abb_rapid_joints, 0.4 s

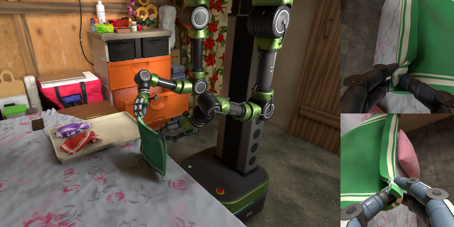R joints 12 -10 121 34 -99 -45, 492 -125 718, 62 73 -29, 36 7 93, 0, tips 0 -7 145, 12 3 147, -12 3 146. L joints 0 -12 124 25 -95 -22, 500 98 712, 73 -57 -39, -46 1 -89, 0, tips 0 8 143, 12 -5 146, -12 -4 146. Torso joints 399. Base. Camera 947 809 1192, -51 -75 -41, -82 57 0
T_ROB_R: MoveAbsJ [11.7,-10.2,120.7,33.9,-99.3,-44.9], vmax, fine, tool0;
T_ROB_R: g_MoveTo 0.0;
T_ROB_R: Set_thumb [0.0,-7.0,145.4];
T_ROB_R: Set_index [11.5,3.4,146.9];
T_ROB_R: Set_middle [-11.5,3.3,146.0];
T_ROB_L: MoveAbsJ [0.5,-12.1,124.5,25.4,-95.3,-22.4], vmax, fine, tool0;
T_ROB_L: g_MoveTo 0.0;
T_ROB_L: Set_thumb [0.0,8.2,143.3];
T_ROB_L: Set_index [11.5,-5.0,146.4];
T_ROB_L: Set_middle [-11.5,-4.1,146.5];
Set_torso [398.7];
Set_base [0.0,0.0,0.0];

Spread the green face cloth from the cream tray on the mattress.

T_ROB_R: MoveAbsJ [9.5,-2.3,111.3,31.3,-102.3,-41.6], vmax, fine, tool0;
T_ROB_R: Set_thumb [0.0,22.0,127.2];
T_ROB_R: Set_index [11.5,-19.9,133.7];
T_ROB_R: Set_middle [-11.5,-17.0,134.3];
T_ROB_L: MoveAbsJ [-0.1,-4.5,114.8,25.0,-97.6,-20.8], vmax, fine, tool0;
T_ROB_L: Set_thumb [0.0,-16.0,128.9];
T_ROB_L: Set_index [11.5,16.6,134.1];
T_ROB_L: Set_middle [-11.5,17.4,133.9];
Set_base [0.0,-0.1,0.0];
